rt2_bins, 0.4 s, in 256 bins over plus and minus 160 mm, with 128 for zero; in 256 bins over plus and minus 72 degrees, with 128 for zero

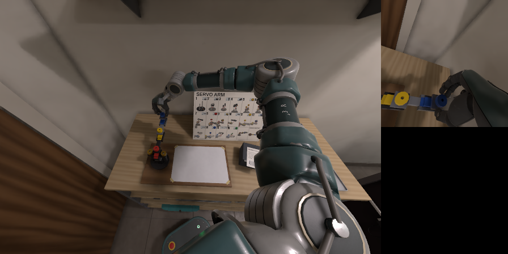R 619 -148 216, 0 -1 -100, 82 57 -1, 30, tips 15 24 124, 24 69 125, 6 69 125, -10 40 66, -22 40 59. Base. Head -29 50. Camera 121 -42 686, 56 -31 -77, -49 -87 0

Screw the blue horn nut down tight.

0 128 128 127 128 128 186 175 128 128 128 128 128 128 128 128 128 128 128 128 128 128 128 128 128 128 128 128
